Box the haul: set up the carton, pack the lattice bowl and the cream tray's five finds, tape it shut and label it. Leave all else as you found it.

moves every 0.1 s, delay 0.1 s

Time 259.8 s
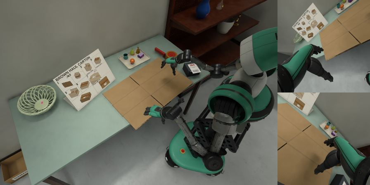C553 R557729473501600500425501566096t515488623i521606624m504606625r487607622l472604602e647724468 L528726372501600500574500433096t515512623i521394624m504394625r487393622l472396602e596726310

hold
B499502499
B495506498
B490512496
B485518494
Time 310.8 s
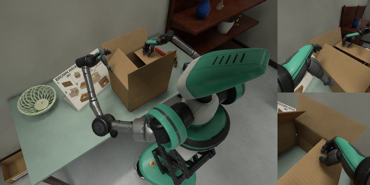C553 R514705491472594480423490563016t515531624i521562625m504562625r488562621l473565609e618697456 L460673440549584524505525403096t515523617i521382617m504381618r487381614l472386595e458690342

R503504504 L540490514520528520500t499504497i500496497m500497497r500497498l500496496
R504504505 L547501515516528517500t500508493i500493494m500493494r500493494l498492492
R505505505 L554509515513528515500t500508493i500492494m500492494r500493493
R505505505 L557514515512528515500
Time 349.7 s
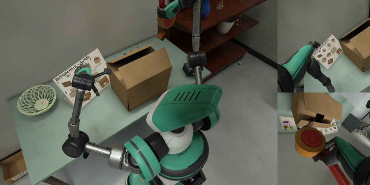C553 R531622490447524581451569447011t514533624i521557625m503562627r487552621l473554609e581663428 L440659381505597524543520412096t515536606i522371607m503370609r488369604l469375583e425690314

B498537492
B498532493
B498527494
B499521495
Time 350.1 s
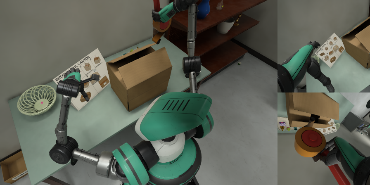C553 R524622482448524582450569448011t514533624i521557625m503562627r487552621l473554609e573663419 L431659375505597524541520411096t515536606i522371607m503370609r488369604l469375583e414690308

B499515496
B499510498
hold
hold
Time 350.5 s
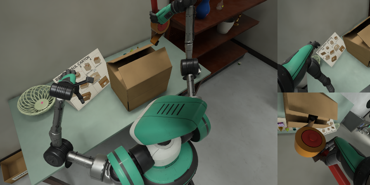C553 R522622479449524583449569449011t514533624i521557625m503562627r487552621l473554609e570663415 L428659373505597524541520411096t515536606i522371607m503370609r488369604l469375583e411690306

hold
hold
hold
hold
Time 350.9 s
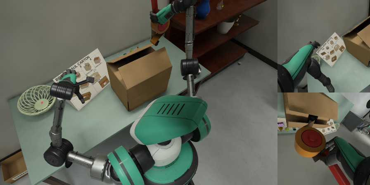C553 R523623479449524583449569449011t514533624i521557625m503562627r487552621l473554609e570663415 L428659373505597524541520411096t515536606i522371607m503370609r488369604l469375583e411690306

R507507505501500499500 L511504517499499499500e501491501
R515516512 L523508536498498499500e504482507
R521523517501500498500 L530512549497497499500e506476510
R522522518 L531511550497496499500e509475515
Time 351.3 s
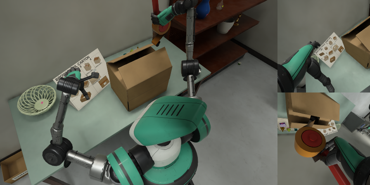C553 R526627482449523583450570449011t514533624i521557625m503562627r487552621l473554609e572666417 L433661381506597522542517411096t515536606i522371607m503370609r488369604l469375583e411686307

R520522516502500498500 L529512548497496498500e513480525
R519520514 L528511546498497498500e517488534
R519521514502500498500 L528513547498497498500e520493538
R519519515 L530511548498497498500e523492537
